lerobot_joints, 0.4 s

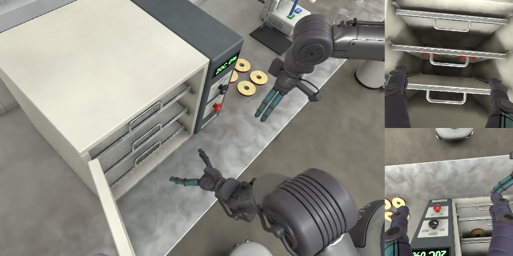R joints 143 5 32 74 -22 -76 -60, 378 -91 223, 0 0 -100, 0 100 0, 83, tips 0 -50 96, 8 49 97, -8 49 97. L joints 123 -10 16 112 22 55 -103, 442 88 64, 89 -1 -45, 1 100 0, 83, tips 0 50 96, 8 -49 97, -8 -50 97. Torso joints 487. Camera 298 329 679, 29 -45 -84, -72 -68 11
{"right_j1.pos": 143.4, "right_j2.pos": 4.8, "right_j3.pos": 31.6, "right_j4.pos": 73.9, "right_j5.pos": -22.4, "right_j6.pos": -76.5, "right_j7.pos": -60.4, "right_grip.pos": 100, "right_thumb_x.pos": 0.0, "right_thumb_y.pos": -49.8, "right_thumb_z.pos": 96.1, "right_index_x.pos": 7.6, "right_index_y.pos": 49.0, "right_index_z.pos": 96.9, "right_middle_x.pos": -7.6, "right_middle_y.pos": 49.0, "right_middle_z.pos": 96.9, "left_j1.pos": 123.3, "left_j2.pos": -9.5, "left_j3.pos": 15.8, "left_j4.pos": 111.5, "left_j5.pos": 22.0, "left_j6.pos": 54.7, "left_j7.pos": -103.1, "left_grip.pos": 100, "left_thumb_x.pos": 0.0, "left_thumb_y.pos": 49.9, "left_thumb_z.pos": 95.8, "left_index_x.pos": 7.6, "left_index_y.pos": -49.1, "left_index_z.pos": 97.1, "left_middle_x.pos": -7.6, "left_middle_y.pos": -49.8, "left_middle_z.pos": 97.1, "t1.pos": 486.6}

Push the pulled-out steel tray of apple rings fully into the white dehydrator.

{"done": true}
